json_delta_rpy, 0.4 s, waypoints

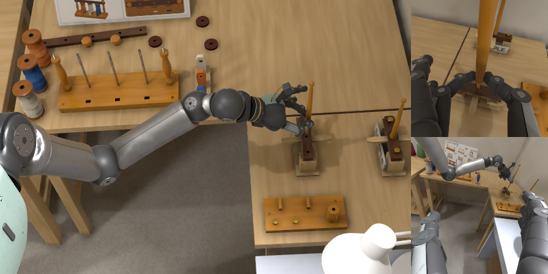R 419 -79 291, -7 98 -20, 94 13 30, 126, tips 0 -75 145, 23 74 147, 0 74 147, -23 74 147. L 660 560 157, 77 30 -56, 36 -93 -1, 7, tips 0 14 145, 23 -78 145, 0 -11 146, -23 -78 145. Camera 660 -369 1492, -15 53 -83, 98 16 -8

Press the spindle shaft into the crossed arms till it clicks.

{"right": {"position": {"x": -0.2, "y": -0.1, "z": 0.0}, "rotation": {"roll": 0.0, "pitch": -0.1, "yaw": 0.0}}, "left": {"position": {"x": -0.2, "y": 1.7, "z": -14.3}, "rotation": {"roll": 0.4, "pitch": -0.3, "yaw": 0.0}, "grip": 0.00, "thumb": {"thumb_x": 0.0, "thumb_y": -10.6, "thumb_z": -4.0}, "index": {"index_x": 0.0, "index_y": -0.4, "index_z": -0.2}, "middle": {"middle_x": 0.0, "middle_y": 15.8, "middle_z": -7.6}, "ring": {"ring_x": 0.0, "ring_y": -0.4, "ring_z": -0.2}}}
